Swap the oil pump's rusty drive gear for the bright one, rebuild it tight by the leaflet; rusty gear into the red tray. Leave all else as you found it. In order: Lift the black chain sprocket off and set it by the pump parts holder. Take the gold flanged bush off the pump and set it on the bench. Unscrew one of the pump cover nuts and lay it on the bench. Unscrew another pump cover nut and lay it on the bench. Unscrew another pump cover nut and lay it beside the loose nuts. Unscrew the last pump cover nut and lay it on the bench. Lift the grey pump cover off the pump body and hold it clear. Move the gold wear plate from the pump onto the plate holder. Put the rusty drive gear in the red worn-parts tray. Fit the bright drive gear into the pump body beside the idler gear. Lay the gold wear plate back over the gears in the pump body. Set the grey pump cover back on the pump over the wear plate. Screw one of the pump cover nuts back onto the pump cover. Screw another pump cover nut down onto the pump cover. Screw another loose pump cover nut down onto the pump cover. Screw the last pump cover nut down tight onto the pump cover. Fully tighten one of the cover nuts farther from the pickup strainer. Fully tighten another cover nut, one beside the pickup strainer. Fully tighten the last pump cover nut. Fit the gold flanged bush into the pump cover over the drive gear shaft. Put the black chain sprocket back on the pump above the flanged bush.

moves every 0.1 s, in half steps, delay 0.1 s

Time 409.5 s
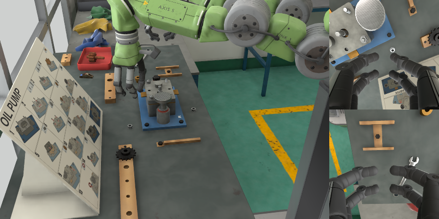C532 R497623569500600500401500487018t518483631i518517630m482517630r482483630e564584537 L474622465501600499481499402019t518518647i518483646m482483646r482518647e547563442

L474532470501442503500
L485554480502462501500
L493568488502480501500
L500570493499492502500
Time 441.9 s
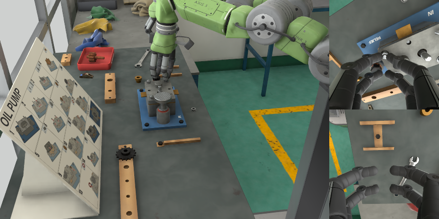C532 R497623569500600500401500487018t518483631i518517630m482517630r482483630e564584537 L498628502490599502477500403004t518510647i518490647m482491647r482509647e566568454

L502500494500474500500t500495498i500507497m500506497r500494497
Lt500491497i500511495m500510495r500490495
L502502497t500490496i500511494m500511494r500489494
Lt500492497i500511495m500511495r500489495
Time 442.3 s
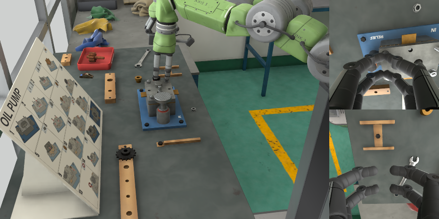C532 R497623569500600500401500487018t518483631i518517630m482517630r482483630e564584537 L497628502490599500498500400000t518507646i518494646m482494646r482506646e566567455

L502502497500502500500i500513494m500512494r500488494
L503502499500512500500t500491496i500514493m500513493r500486493
L504502505500552500500t500490495i500515492m500515493r500485492
L506502509500596500500t500489495i500517491m500516492r500484492
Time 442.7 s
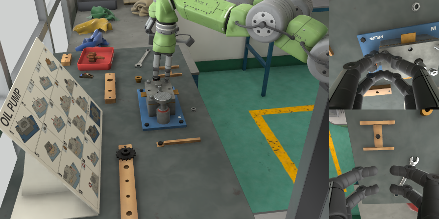C532 R497623569500600500401500487018t518483631i518517630m482517630r482483630e564584537 L498628502490600502483500402000t518507646i518493646m482494645r482505646e566568455

L509502511500618500500t500488494i500518490m500517491r500483491
L512502511500620500500i500519490m500518491r500482491
L514502507502620501500t500487494i500520489m500519490r500481490
L515502506502620501500t500486493i500522488m500520489r500480489
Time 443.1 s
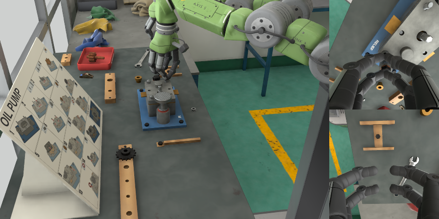C532 R497623569500600500401500487018t518483631i518517630m482517630r482483630e564584537 L499628505494600508421500439000t519507646i518493646m482495645r482505646e565570454

L518502502502622501500t500485492i500523487m500521488r500478488
L517502500500622500500t500484492i500524486m500522487r500477487
L517502497500622500500t500483491i500525485m500523486r500476486
L516502494502614501500
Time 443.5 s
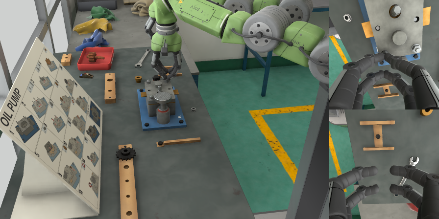C532 R497623569500600500401500487018t518483631i518517630m482517630r482483630e564584537 L503628505502600509402500522000t519506646i518493646m482495645r482505646e564573454

L511500495502572501500t500488494i500519490m500517491r500483491
L504500501502516501500t500498498i500506496m500504497r500496497
L498500503500456500500t500505501i500496500m500494501r500506501
L491500506500410500500t500506501i500495500m500494501r500507501
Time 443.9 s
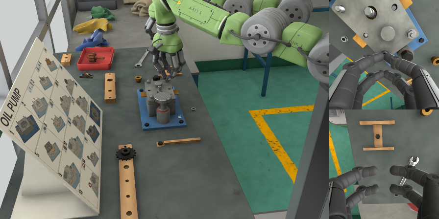C532 R497623569500600500401500487018t518483631i518517630m482517630r482483630e564584537 L504628505505600508416500554000t519506645i518493646m482494645r482506645e563574455

L488498504502386501500t500507502i500495501
L488498499502382501500t500505501i500496501m500497501
L489498495502382501500t500502500r500501500
L490498490500382500500t500499500i500499500
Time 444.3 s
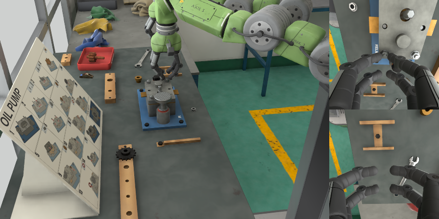C532 R497623569500600500401500487018t518483631i518517630m482517630r482483630e564584537 L500628505496600509406500465010t519514647i518488647m482489646r482512647e565572454

L489498488500382500500i500501500
L492498487502382501500t500497500i500503500m500502500r500497500
L496500485502382501500t500495500i500505500m500505500r500495500
L498500484500388500500t500495500i500505500
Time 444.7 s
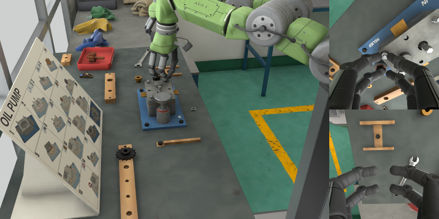C532 R497623569500600500401500487018t518483631i518517630m482517630r482483630e564584537 L498628503490599503467500406005t519511647i518489647m482490647r482510647e566568454

L500500490500428500500t500497500i500501500m500505500r500495500
L502500494500470500500t500496498i500506498m500505498r500495498
L504502498500498500500t500493497i500509496m500508496r500492496
L503502499500516500500i500510496m500508496r500492496
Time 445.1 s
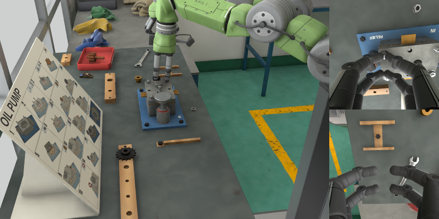C532 R497623569500600500401500487018t518483631i518517630m482517630r482483630e564584537 L497628502490599500499500400000t519507646i518493646m482494646r482506646e566567455

L504502505500556500500r500492497
L506502509500596500500t500494498i500510496m500509496r500491496
L509502511500616500500t500493497i500511495m500510495r500490495
L512502511500620500500t500492497i500513495m500512495r500488495
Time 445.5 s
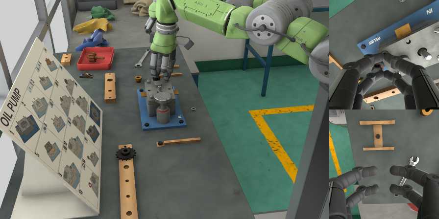C532 R497623569500600500401500487018t518483631i518517630m482517630r482483630e564584537 L498628504492600505444500417000t519506646i518493646m482494646r482506646e566570454

L514502507500622500500t500491496i500514494m500513494r500487494
L517502507500622500500i500515493m500514494r500486494
L518502502502622501500t500490495i500516492m500515493r500485493
L519502501503622499500t500489495i500518491m500516492r500484492
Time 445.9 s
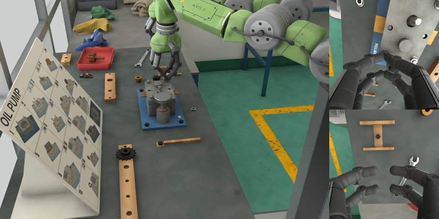C532 R497623569500600500401500487018t518483631i518517630m482517630r482483630e564584537 L501628505499600510401500489000t519506646i518493647m482495646r482505646e565573454

L517504497500622500500t500488494i500519490m500518491r500483491
L516502494500614500500r500482491
L512502496500570500500t500492496i500514493m500512494r500488494
L506502499501518498500t499500498i500504497m500502498r500498498
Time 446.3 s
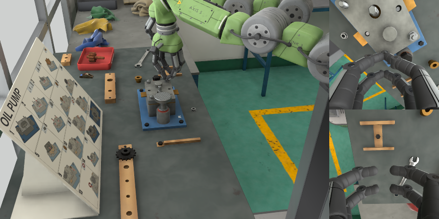C532 R497623569500600500401500487018t518483631i518517630m482517630r482483630e564584537 L504628504505600508418500558000t519506646i518493647m482495646r482506646e563574455

L498500503503456499500t499505500i500496499m500494500r500506500
L492500504502408501500t500506501i500495500m500494501r500506501
L489500502502386501500t500507502i500495501r500505501
L488498499502382501500t500504501i500497501m500497501
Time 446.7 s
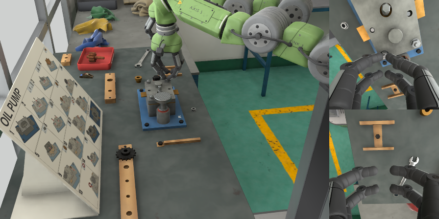C532 R497623569500600500401500487018t518483631i518517630m482517630r482483630e564584537 L502628505500599510400500507007t519511646i518489646m482489646r482511646e564573454

L489498495500382500500t500501500
L488498492500382500500
L490498490500382500500t500499500
L492498487502382501500t500497500i500503500m500503500r500497500
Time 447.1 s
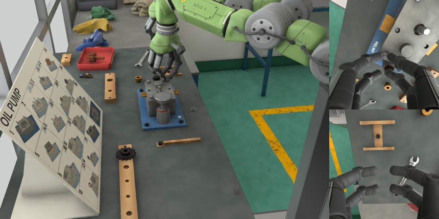C532 R497623569500600500401500487018t518483631i518517630m482517630r482483630e564584537 L499628504493600507430500429009t518513647i518488647m482488647r482512647e566570454

L496498485502382501500t500495500i500505500m500505500r500495500
L498500484500390500500t500495500m500505500r500495500
L500500490500430500500t500495500i500505500m500506500r500495500
L502500494500474500500t500496498i500506497m500506497r500494497
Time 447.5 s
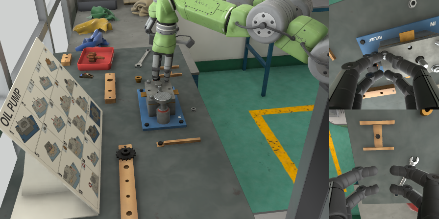C532 R497623569500600500401500487018t518483631i518517630m482517630r482483630e564584537 L497628502490599501492500400002t518509647i518491647m482492647r482508647e566567455

Lt500495497i500508496m500508496r500492496
Lt500493497i500510496m500510496r500490496
L503502499t500493498m500510496r500490496
Lt500494499i500509497m500509497r500491497
L503502499500512500500t500493498i500510496m500510496r500490496
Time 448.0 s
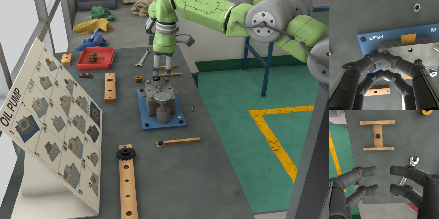C532 R497623569500600500401500487018t518483631i518517630m482517630r482483630e564584537 L497628502490599500497500400000t518507646i518493647m482494647r482506646e566567455

L504502505500552500500t500493497i500512495m500511495r500489495
L508504510500594500500t500492496i500513494m500513494r500487494
L509504511500616500500t500491495i500514493m500514493r500486493
L512504511500620500500t500490495i500516492m500515492r500485492
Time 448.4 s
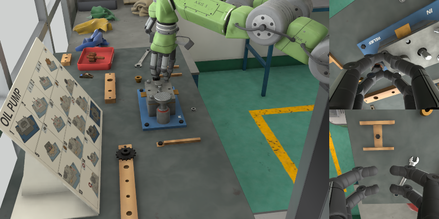C532 R497623569500600500401500487018t518483631i518517630m482517630r482483630e564584537 L498628503491600504454500411000t519506646i518493647m482495647r482506646e566569455

L516504508500622500500t500489495i500517492m500516492r500484492
L515504506502622501500t500488494i500518491m500518491r500483491
L518504502502622501500i500519490m500519490r500481490
L519504501500620500500t500487493i500521489m500520489r500480489
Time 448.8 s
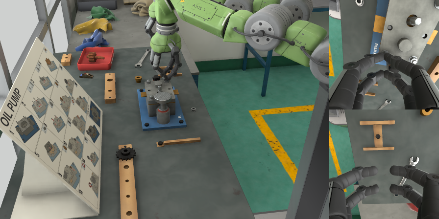C532 R497623569500600500401500487018t518483631i518517630m482517630r482483630e564584537 L501628505497599510402500479000t519506646i518493647m482495646r482505646e565572454

L517504497500620500500t500486492i500522488m500521488r500479488
L516504494501614498500
L512504496501574498500t500484492i500524487m500523487r500477487
L506504499500530500500t500484491i500526485m500524486r500476486
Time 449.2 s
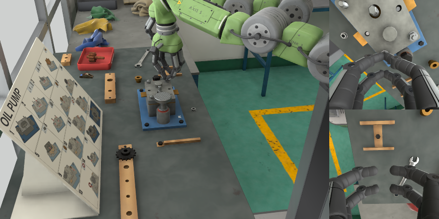C532 R497623569500600500401500487018t518483631i518517630m482517630r482483630e564584537 L504628505506600508417500556000t519506646i518493647m482495646r482505646e563574455

Lt499483491i500527484m500525485r500475485
Lt499482490i500528483m500526484r500474484e496548502
L504502501503502499500i500529483m500527483r500473484
Lt500481489i500530481m500529482r500472482
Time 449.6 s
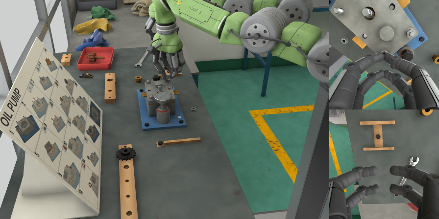C532 R497623569500600500401500487018t518483631i518517630m482517630r482483630e564584537 L504628504506600507420500560000t519506646i518493647m482495646r482505646e563574455

L501500498500500500500t500480488i500531480m500529481r500471481
Lt500479488i500532480m500530480r500470481
hold
hold
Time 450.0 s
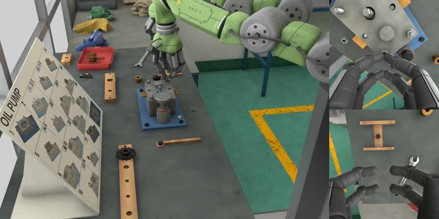C532 R497623569500600500401500487018t518483631i518517630m482517630r482483630e564584537 L504628504506600507420501560000t519506646i518492647m482495646r482505646e563574455

L502498497500500500500m500529480r500471481
Lm500528480r500472481
hold
Lm500527481r500473481
Lm500527481
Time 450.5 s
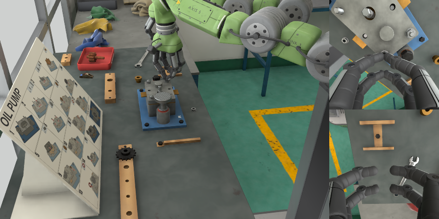C532 R497623569500600500401500487018t518483631i518517630m482517630r482483630e564584537 L504628504506600507420501560000t519506646i518493647m482495645r482505645e563574455

Lt500482490i500528483m500522485r500479485
Lt500494496i500513492m500506494r500494494
Lt500506500i500497499m500489501r500511501
Lt500510501i500491500m500483503r500516503
Lt500511501i500490500r500515503
Lt500506501i500492501m500491502r500509502
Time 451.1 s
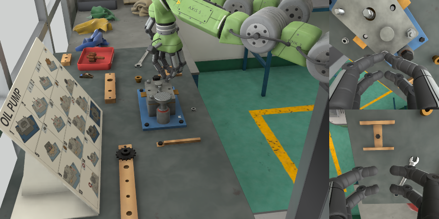C532 R497623569500600500401500487018t518483631i518517630m482517630r482483630e564584537 L504628504506600507420501560003t519510646i518491646m482488645r482512645e563574455

L503500499i500497500m500498500r500502500
Lm500501500r500499500
L503498499m500502500r500498500
L504496501503502499500t500501500i500499500m500501500r500499500
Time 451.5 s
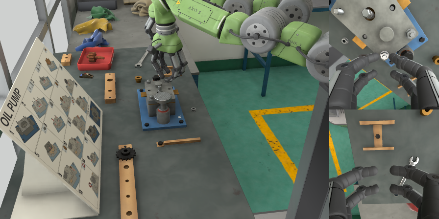C532 R497623569500600500401500487018t518483631i518517630m482517630r482483630e564584537 L504628504506600507420501560016t519516647i518484646m482480647r482520646e563574455

L506492499502502501500
L507484497497502505500
L513476492493506507500m500501500
L524472482491512506500r500499500
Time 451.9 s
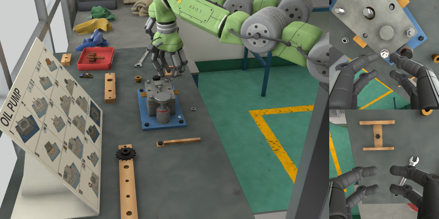C532 R497623569500600500401500487018t518483631i518517630m482517630r482483630e564584537 L504626504505600506421500561018t519517647i518483646m482481647r482519646e564574455

L541474468493520507500
L557482454494528506500
L567494444496534502500m500501500
L570502439497538501500
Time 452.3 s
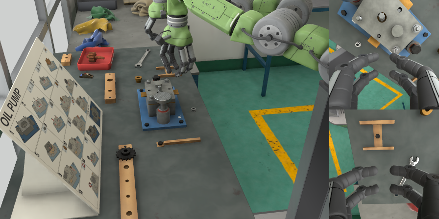C532 R497623569500600500401500487018t518483631i518517630m482517630r482483630e564584537 L513621497499600501432499574018t519517647i518483646m482482647r482518646e575576449

L564518442498534499500
L551534453498528496500
L536554469498520496500
L520570485498512499500
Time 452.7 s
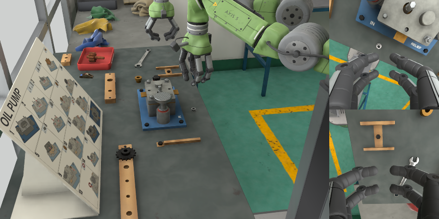C532 R497623569500600500401500487018t518483631i518517630m482517630r482483630e564584537 L525626486499600501451499587018t519517647i518483646m482482647r482518646e586583440

L509572494
L505564496
L504542498
L504516498
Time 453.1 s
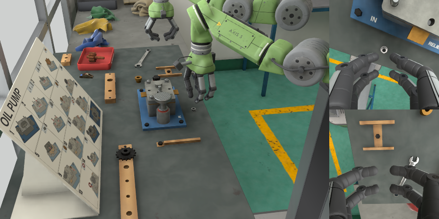C532 R497623569500600500401500487018t518483631i518517630m482517630r482483630e564584537 L527640485500600500454500589018t519517647i518483646m482482647r482518646e588590439

L502502497
hold
hold
L503502499
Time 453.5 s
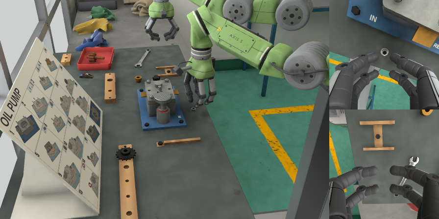C532 R497623569500600500401500487018t518483631i518517630m482517630r482483630e564584537 L527641485500600500454500589018t519517647i518483646m482482647r482518646e588591439

L503506499
L502512497500502500500
L502516497
L502518497
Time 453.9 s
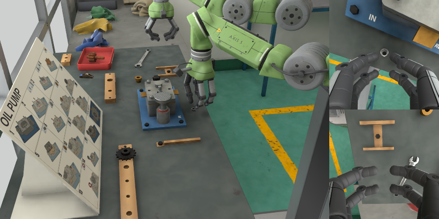C532 R497623569500600500401500487018t518483631i518517630m482517630r482483630e564584537 L527643485500600500454500589018t519517647i518483646m482482647r482518646e588591439

L501516498
L501510498
hold
hold
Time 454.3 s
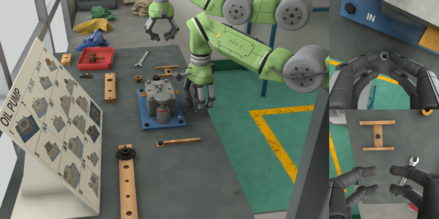C532 R497623569500600500401500487018t518483631i518517630m482517630r482483630e564584537 L527646485500600500454500589018t519517647i518483646m482482647r482518646e588593439

Lm500501500
Lt500495500i500504500m500505500r500496500
hold
L503500499t500495500i500504500m500505500r500496500
Lt500495500i500505500m500505500r500496500
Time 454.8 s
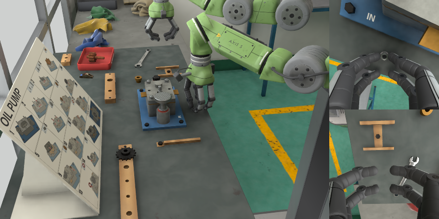C532 R497623569500600500401500487018t518483631i518517630m482517630r482483630e564584537 L527647485500600500454500589011t519513647i518486646m482486647r482515646e588593438

Lt500495500i500502500m500505500r500496500
Lt500501500i500499500m500505500r500496500
Lm500505500r500496501
Lt500501499m500505499r500496500
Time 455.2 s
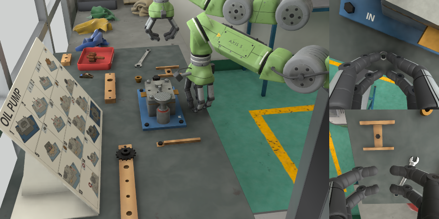C532 R497623569500600500401500487018t518483631i518517630m482517630r482483630e564584537 L527647485500600500454500589010t519512647i518486647m482492647r482511646e588593439

Li500501500m500504500r500495500
Lt500498499i500502499m500502499r500498499
Lt500492497i500512496m500511495r500489495
Lt500485493i500521490m500520488r500480489
Lt500483492i500524488m500524486r500476486
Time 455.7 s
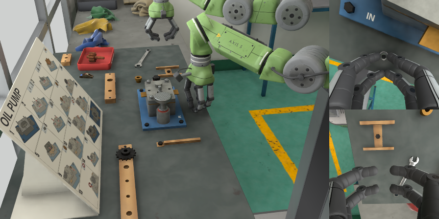C532 R497623569500600500401500487018t518483631i518517630m482517630r482483630e564584537 L527647485500600500454500589007t519510646i518487646m482496646r482507646e588593439

Lt500490496i500516493m500516491r500483491
Lm500516491
Lt500492496i500514493m500518490r500482490
Lt500491495i500516492m500519489r500480489
Lt500490495i500517492m500520489r500479489
Li500518491m500521488r500478488
L504500498t500488494i500519490m500522487r500477487
L504494498
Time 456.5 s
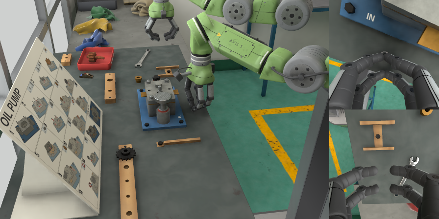C532 R497623569500600500401500487018t518483631i518517630m482517630r482483630e564584537 L527646485499600500454500589000t519506644i518492645m482496645r482507646e588593439

L501480498501498498500
L501462498501492498500
L500442500500484500500
L502426501500476500500
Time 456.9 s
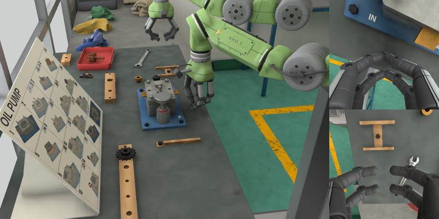C532 R497623569500600500401500487018t518483631i518517630m482517630r482483630e564584537 L527642485500600500452500588000t519506645i518492645m482496645r482507646e587591439

L497420501500470500500
L489424498500464500500
L473440494500456500500
L455458491500446500500
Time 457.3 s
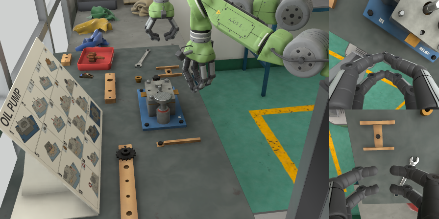C532 R497623569500600500401500487018t518483631i518517630m482517630r482483630e564584537 L525625485500600501432499573000t519506645i518492644m482496645r482507646e584581441

L442476485498438499500
L433490481500434500500
L437502482500440500500
L452512485500452500500
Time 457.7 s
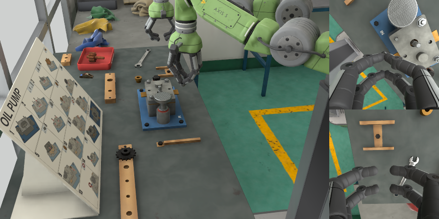C532 R497623569500600500401500487018t518483631i518517630m482517630r482483630e564584537 L512621483501600500406501535000t519506645i518492644m482496645r482507646e574576443

L471516490501470503500
L489518495501486503500
L499512497
hold
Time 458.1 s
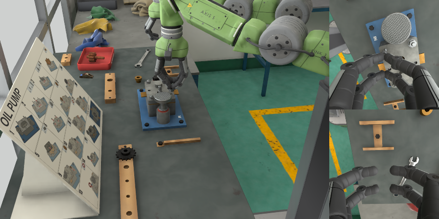C532 R497623569500600500401500487018t518483631i518517630m482517630r482483630e564584537 L506625481501600500401501517000t519506645i518492644m482496645r482507646e572577444

hold
hold
L501502496
Le497524501
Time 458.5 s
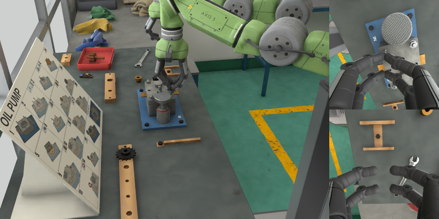C532 R497623569500600500401500487018t518483631i518517630m482517630r482483630e564584537 L506625481500600500401500517000t519506645i518492644m482496645r482507646e572577444

L503502495500498500500
L502502497
L502504497
L501504498
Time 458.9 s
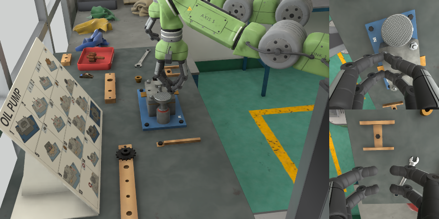C532 R497623569500600500401500487018t518483631i518517630m482517630r482483630e564584537 L506626481500600500401500516000t519506645i518492644m482496645r482507646e572579444

L503506499
L503506499
L504504498
L502504497
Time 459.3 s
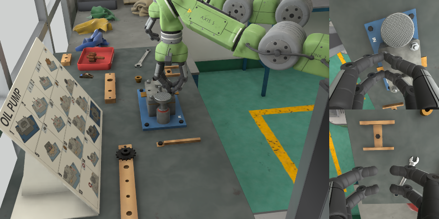C532 R497623569500600500401500487018t518483631i518517630m482517630r482483630e564584537 L505627481500600500401500516000t519506645i518492645m482496645r482507646e572579444

hold
Le499516502
hold
hold
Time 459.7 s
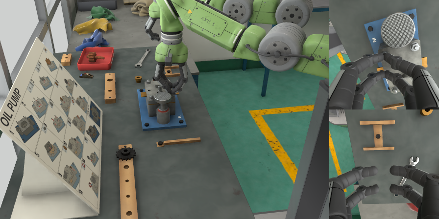C532 R497623569500600500401500487018t518483631i518517630m482517630r482483630e564584537 L506628481500600500401500516000t519506645i518492645m482496645r482507646e571581444

hold
L508502496502544501500t500485491i500524486m500527483r500472483
L514502493502586501500t500484491i500525485m500528482r500471482
L515502488500604500500
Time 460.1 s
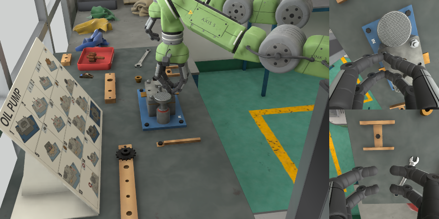C532 R497623569500600500401500487018t518483631i518517630m482517630r482483630e564584537 L506628480500600500407500536000t519506645i518492645m482496645r482506645e572582443

L513502487500606500500
L510502485500606500500
L507500486500598500500
L507500490500560500500t500489494i500519490m500520488r500479488
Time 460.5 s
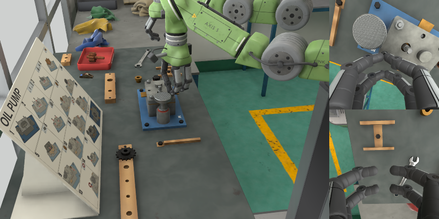C532 R497623569500600500401500487018t518483631i518517630m482517630r482483630e564584537 L509628478500600500457500590000t519506645i518492645m482496645r482506645e574586442

L504498498500514500500t500498499i500506498m500505497r500494497
L501498506500460500500t500505502i500497502m500493501r500504501e495498504
L498498511500420500500t500506502i500496502m500492501r500505501
L495498511500400500500t500506502i500495502r500505501
